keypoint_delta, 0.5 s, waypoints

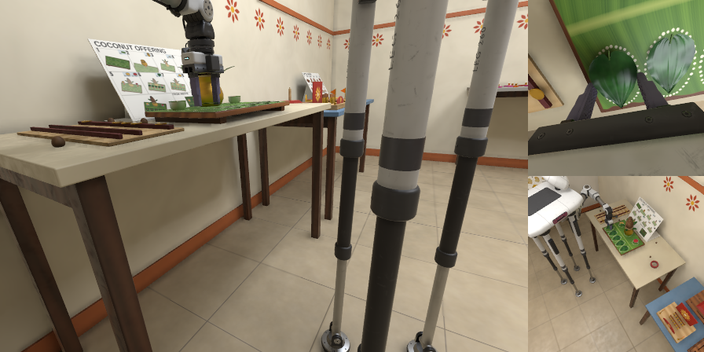R -162 25 746, -1 100 0, 54 0 84, 64. Base. Camera 866, -2 33 94, 100 5 0

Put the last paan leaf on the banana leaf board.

R504514501494500486509500512 B500500500
